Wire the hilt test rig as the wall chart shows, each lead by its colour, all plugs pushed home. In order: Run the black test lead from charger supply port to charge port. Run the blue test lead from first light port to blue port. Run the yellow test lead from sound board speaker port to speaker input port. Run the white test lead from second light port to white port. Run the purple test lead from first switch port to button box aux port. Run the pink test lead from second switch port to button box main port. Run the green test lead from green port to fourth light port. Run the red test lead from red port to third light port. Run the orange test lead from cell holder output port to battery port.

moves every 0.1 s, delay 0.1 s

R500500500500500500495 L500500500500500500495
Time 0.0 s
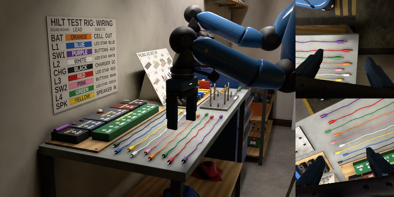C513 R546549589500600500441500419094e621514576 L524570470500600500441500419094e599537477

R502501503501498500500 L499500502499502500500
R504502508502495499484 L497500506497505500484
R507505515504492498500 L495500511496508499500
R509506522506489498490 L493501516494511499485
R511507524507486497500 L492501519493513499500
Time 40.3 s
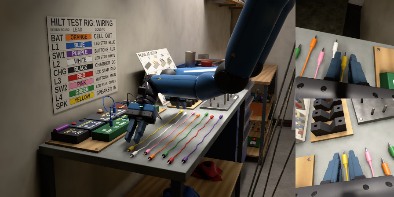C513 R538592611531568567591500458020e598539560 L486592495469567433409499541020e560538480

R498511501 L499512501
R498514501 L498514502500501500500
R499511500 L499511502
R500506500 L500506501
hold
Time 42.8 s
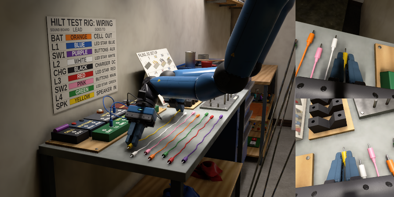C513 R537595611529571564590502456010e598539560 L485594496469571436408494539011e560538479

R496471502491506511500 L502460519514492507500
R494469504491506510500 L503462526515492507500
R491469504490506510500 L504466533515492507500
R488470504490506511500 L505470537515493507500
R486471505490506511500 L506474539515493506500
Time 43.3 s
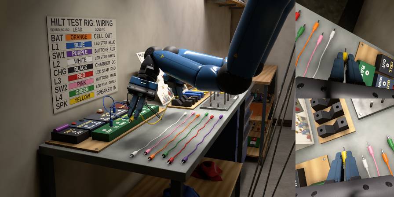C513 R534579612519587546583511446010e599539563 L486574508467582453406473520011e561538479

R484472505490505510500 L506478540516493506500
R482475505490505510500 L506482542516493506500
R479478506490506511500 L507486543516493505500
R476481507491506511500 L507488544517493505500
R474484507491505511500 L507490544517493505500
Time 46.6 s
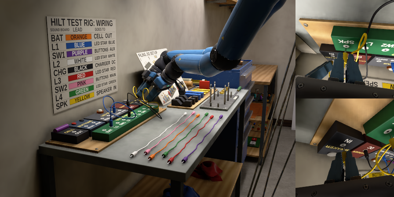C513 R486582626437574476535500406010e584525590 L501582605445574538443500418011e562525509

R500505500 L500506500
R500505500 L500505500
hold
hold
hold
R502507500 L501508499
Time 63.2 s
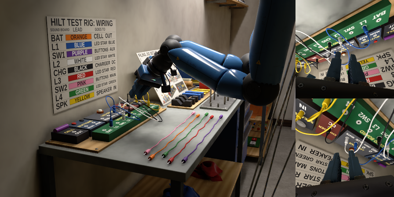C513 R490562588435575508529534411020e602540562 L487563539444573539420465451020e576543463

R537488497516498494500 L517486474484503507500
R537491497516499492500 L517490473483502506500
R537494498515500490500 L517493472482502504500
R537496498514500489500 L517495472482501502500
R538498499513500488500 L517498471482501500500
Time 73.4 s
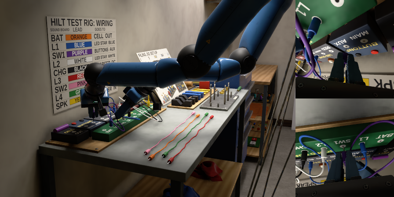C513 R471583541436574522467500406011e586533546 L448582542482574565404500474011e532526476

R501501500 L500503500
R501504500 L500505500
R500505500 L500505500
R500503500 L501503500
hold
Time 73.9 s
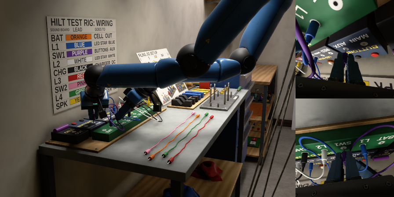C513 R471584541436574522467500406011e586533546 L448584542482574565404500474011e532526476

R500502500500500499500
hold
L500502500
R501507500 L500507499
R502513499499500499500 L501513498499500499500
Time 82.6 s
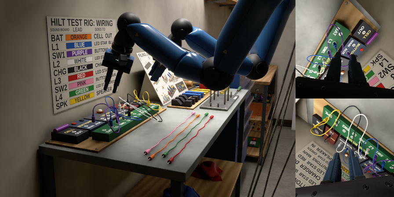C513 R506551563459580545520556419020e600539550 L468555519468594514405468500020e548535476

R529505526508495484500 L522501478485502501500
R529507525507496483500 L522505479485503500500
R528509525506496482500 L521508479485503500500
R528511525505495482500 L520510479485502500500
R528513525505495483500 L520512479485502500500
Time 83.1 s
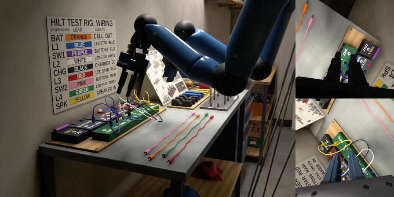C513 R521555577480583553545555430020e604541553 L480557507467594489406468513020e557538474

R528514525505496483500 L520514480485502499500
R527516524504495483500 L520516481485502499500
R527518524504495483500 L518519481486502498500
R526520523504495483500 L517522482486502498500
R525523522503495482500 L516524484485503498500
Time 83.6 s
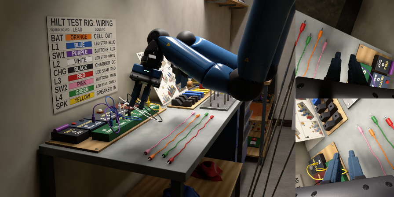C513 R536564591502581559568542440020e610542555 L491566496468588465406476525020e567541470

R524525521502495482500 L514526485486503498500
R523528519502494483500 L512529487486503497500
R520531517502493483500 L511530490486503497500
R516532514502494483500 L508530493486503497500
R511532509501494483500 L505528495487503497500
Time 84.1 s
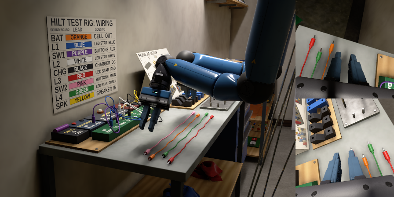C513 R549580602522574564585518450020e615543556 L498582489470577443407489535020e573543467

R507527505501494486500 L503523498489503497500
R503521502501495489500 L502518499491503498500
R501513500500497493500 L501511500494502499500
R501505500 L500504500
hold
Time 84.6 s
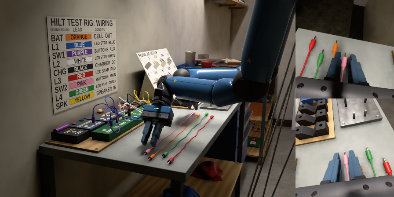C513 R551592604531567567591500458020e612542557 L499592489470567432409500541020e571542470

hold
hold
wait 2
R500501500
hold
hold
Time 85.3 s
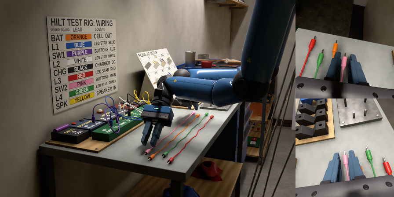C513 R551592604531567567591500458020e612542557 L499592488470567432409500541020e571542470

hold
R499508500 L500508501
R498515500500501500500 L499515503
R498514500 L499513502
R499509500 L500508501
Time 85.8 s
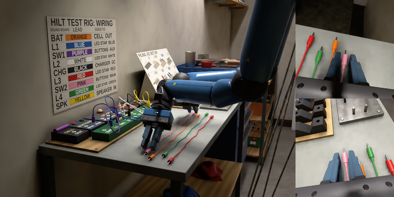C513 R551596604532567567590500457020e611542557 L499596489470567432409500541020e570542471

R500504500 L500504500
hold
hold
R500501500500500500480 L500501500500500500480
hold
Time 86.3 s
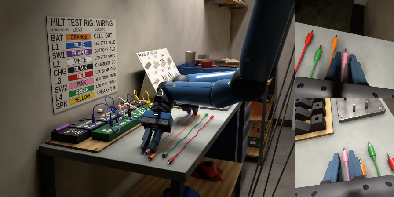C513 R551597604532567567590500457020e610542557 L499597489469567432409500541020e569542471

hold
hold
hold
hold
hold
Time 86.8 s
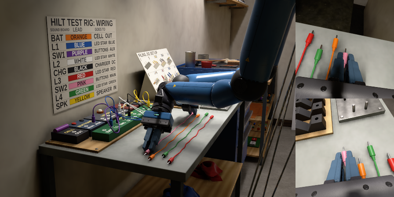C513 R551597604532567567590500457011e610542557 L499597489470567432409500541011e569542471

hold
R499494501498502504500 L499494500505498500500
R498486501497504509500 L498486501509496502500
R498477500496505513500 L497476501512495503500
R497470499495506515500 L496469502515494503500
R494465498494506515500 L494464505516493504500
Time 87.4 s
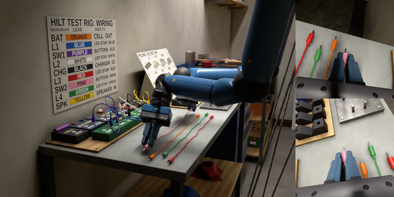C513 R550592604526574562587509452011e614543557 L498592490471574439407493536011e571542468

R490463497494506516500 L490463507516493504500
R486465496494506516500 L486465510516493503500
R482468495493506515500 L482467514516493503500
R478471493493505515500 L480471517516493503500
R476473491493505516500 L478474518516493502500
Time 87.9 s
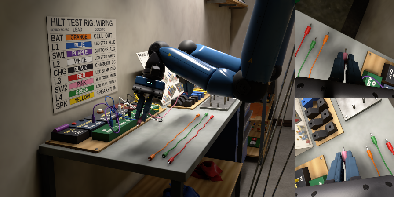C513 R544572602508586550576527440011e614543558 L492572494472588462404477518011e568542469

R474477490492505516500 L476478519516494502500
R472481490492505515500 L475481521516494503500
R470485489491505515500 L474485522517494502500
R469489489491505515500 L473489522517494502500
R468493489490505515500 L473493522517493502500
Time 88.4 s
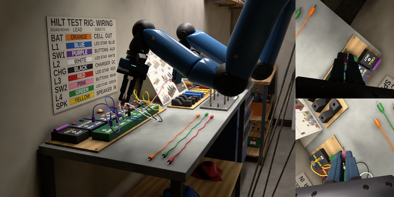C513 R529561596486592536559537429011e607541560 L478560505471595487404470497011e556538474

R469496489489505515500 L473495522517493501500
R470499489489505514500 L473499522517494501500
R470502489489505513500 L473502522517494501500
R470506490489505513500 L473506522517493500500
R470510491488506513500 L474510521517493500500
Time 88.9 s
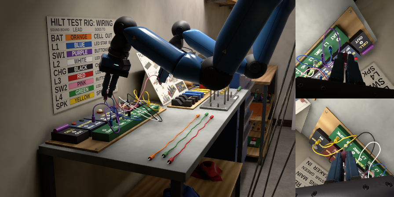C513 R511559590464591520542534416011e602540561 L462559518469594514407473476011e546534476

R472514491487506512500 L475513519517493500500
R474517491487506512500 L476517519517493500500
R477521493487507511500 L478521516516492500500
R481525494487507511500 L482525514516492499500
R487526496487507510500 L486526510517492499500
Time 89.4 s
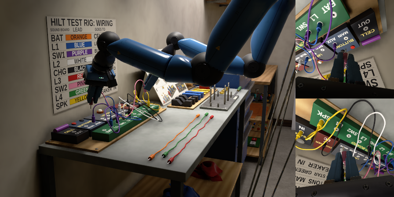C513 R496567585446584503524519405011e602540562 L448567528466586538412484456011e541532475

R492525499487508509500 L491525505516492499500
R496522500489507508500 L495522501512494499500
R499518500493505506500 L498518500509495500500
R500513500 L500514500
R501508500 L501509500
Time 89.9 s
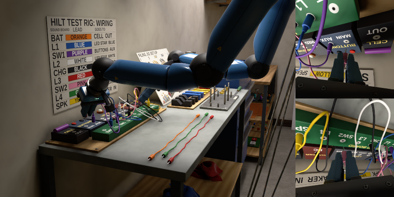C513 R491580584433574494510501400011e606541562 L443579531461575554418499442011e541532472

R501504500500500500500 L500504500
hold
hold
hold
R500501500 L501502500
R500503500 L501504500
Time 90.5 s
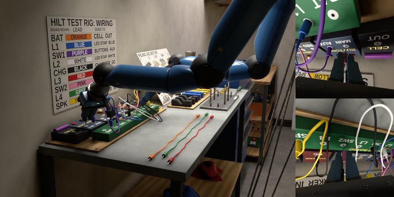C513 R491582584433574494509500400011e606541562 L443582531461574554419500442011e541532472

R500505500 L501505500
R500505500 L500505500
R500503500 L500504500
hold
hold
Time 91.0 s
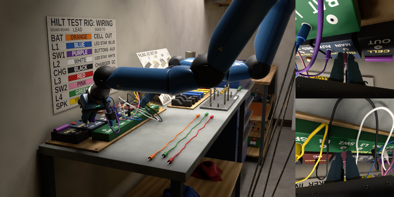C513 R491584584433574494509501400011e606541562 L443584531461574554419499442011e541532472

R501507500 L501507499
R502513500500500498500 L501513499499500499500
R502517500500500497500 L501517499498500498500
R501518500500500496500 L501518499497500497500
R501520500 L501520499
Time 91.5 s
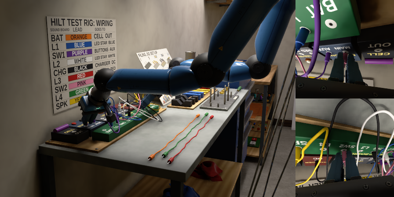C513 R491586584432573494509501400011e606541562 L443586531460574555419499442011e540532472

R500519500499500495500 L501517500
R500508500499499497500 L501510500
R499502500500499499500 L500502501499500498500
R499497500 L500498501500500499500
R499495500500500500500 L500495501501500500500
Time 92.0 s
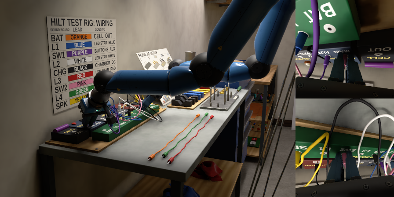C513 R491588584433574494510500400011e606541563 L443588531461575554419500442011e540532473

R499496499 L500497501
R500498499 L500499501500500501500
R500499500500500501500
hold
hold
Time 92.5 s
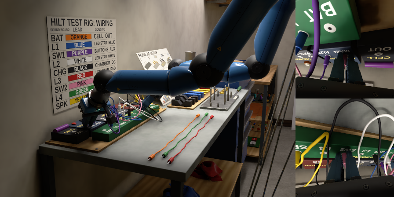C513 R491588584434575494510500400011e606541562 L443588531461575553419499441011e540532473

R500499499500500500510 L501499500501501500510
R500499499500500501509 L501499500501500500509
hold
R500500500
R503495500 L502496498
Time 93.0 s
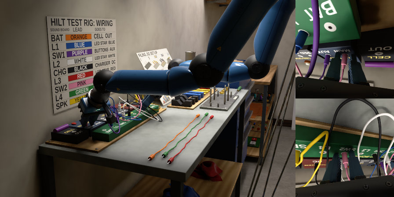C513 R491588584434574494510500400021e606541562 L443588531461575554419500442021e540532473

R507487501 L504487494499501500500
R511479501503499498500 L507477491497502502500
R514471500507496497500 L510469489494504504500
R516467499511494496500 L514467489490506506500
R517467499514493494500 L515466489487507507500
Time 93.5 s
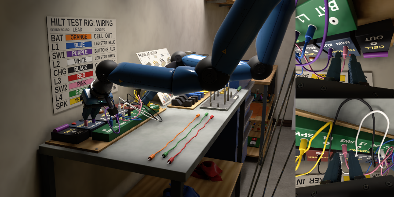C513 R495579584435576496512505401020e609542561 L446579528461576552417495445020e545534471

R518470500515492493500 L517469488485507507500
R520472501516492492500 L520472487484507507500
R523475502516494491500 L523475485483507507500
R526478502515494490500 L526478484483506506500
R528482504515494489500 L528483482482505504500
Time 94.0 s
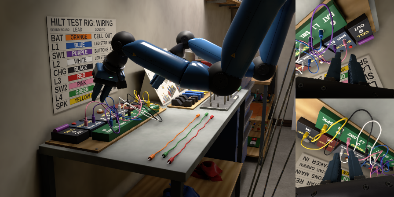C513 R506562585445583511528530409020e611542560 L457562521456583534413470461020e553538470

R530485505514495489500 L529487481482505503500
R532490506513496488500 L530491480482505502500
R533495507513496486500 L530495480481504501500
R533498507512496485500 L530499480481504500500
R533501507511496485500 L531503479481504499500
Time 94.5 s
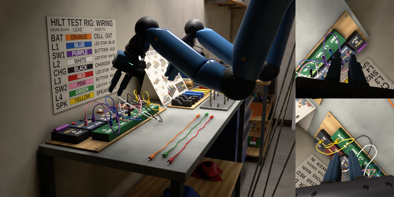C513 R523555588462588529544545422020e614543558 L473555510453588509413455482020e562541469

R534506507510496484500 L531506478481504498500
R534509508510496483500 L531509478481504497500
R533511508509496483500 L530512479482504496500
R533515507508497483500 L529514479482504495500
R531518507508497483500 L529517480482504495500
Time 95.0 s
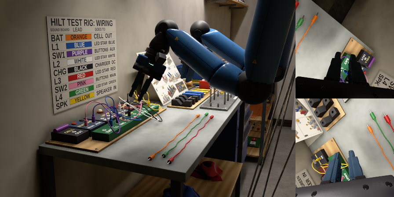C513 R542558593486588544563543435020e620543556 L490559498456588482410456505020e572543465

R529521507507496483500 L528521481482504494500
R528525507506495483500 L526524481482504493500
R526528506506495483500 L524527482483504494500
R523530505506495483500 L522530484483505494500
R519533504505495483500 L518534487483505493500
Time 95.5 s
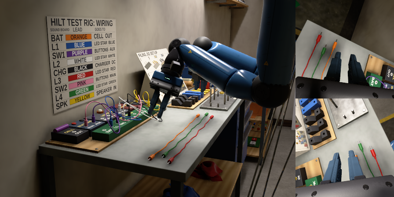C513 R558571597509582556580527446020e629544555 L505571488464582456407472524020e581544459

R514534503505495483500 L514535490484505492500
R509531502505495483500 L510532493484505492500
R505526500504495485500 L506527497486505493500
R503521500502496489500 L503522499490504495500
R501513500501498493500 L501514499494502497500
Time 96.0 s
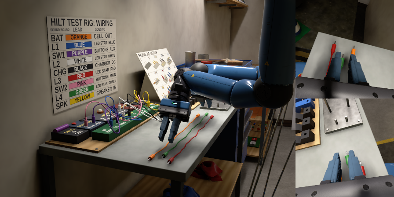C513 R565589598528570566590505456020e628544555 L513588483469570436408495539020e581544459

L501505500
hold
hold
hold
R499508500 L499508501
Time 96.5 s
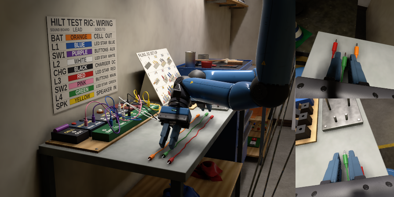C513 R565592598531567567591500458020e626544555 L513592483469567432409500541020e580544460

R499516500 L498515502
R499514501 L498513501
R500508500 L499508501
R500504500 L500504500
R500501500500499500500 L501501500
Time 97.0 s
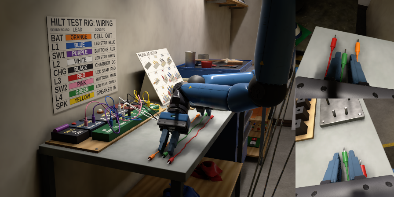C513 R565597598531567567591500458020e625544555 L512597483470567432409500541020e579544461

hold
R500501500500500500480 L500501500500500499480
hold
hold
hold
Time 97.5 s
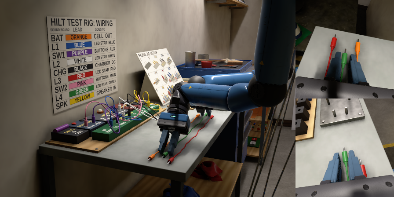C513 R565597598531567568591500458017e625544555 L512597483470567432409500541015e579543462

L500501500
hold
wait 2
R500494500498502504500 L500492500504498502500
R499486501496503509500 L499482501509497504500
R497476501496505513500 L497472504513496506500
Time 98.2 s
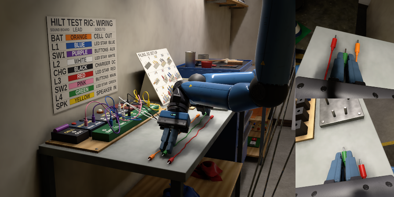C513 R565596598529570565590503457011e626544555 L512595483470569435408496539011e580544461

R496469500495506515500 L495464508515495507500
R492465500494506515500 L491460515516494507500
R488464500494506516500 L488461521516494507500
R482465499494506516500 L484465527516495507500
R478467499493506515500 L481469531516495507500
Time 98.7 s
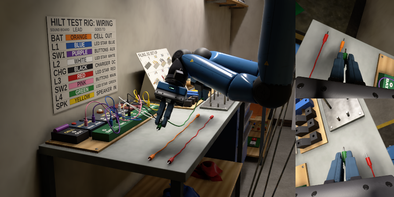C513 R560578598513583554581523446011e631544555 L508575491465582455407474525011e581544459

R475470499493506515500 L480473533517495506500
R472474499493506516500 L479478535518496506500
R470478497492505516500 L479482537518496506500
R468481497492505516500 L479485537518496505500
R466486498491505515500 L478489537518497504500
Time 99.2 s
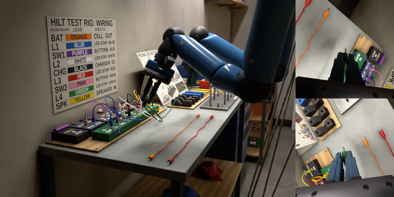C513 R545563597492591541565536433011e621543557 L496562511457588480410458505011e572542468

R465490498490505515500 L478491538518497503500
R465493497490505515500 L478494539519497503500
R465495497490505514500 L478497538519497502500
R465499498489505514500 L478500537519496500500
R466502498489505514500 L477502537519496499500
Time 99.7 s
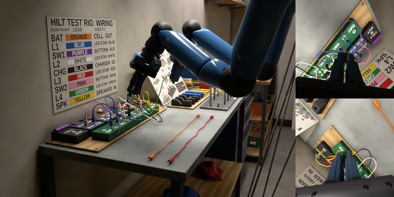C513 R525559595470592525547537420011e611542560 L483559532453588508412455483011e564540476

R467506498488505513500 L477505537518496499500
R467509498488506513500 L478508537518496498500
R468513499488507512500 L478511536518495496500
R470517499487506511500 L478514535518495495500
R473521499486506511500 L479519533517495494500
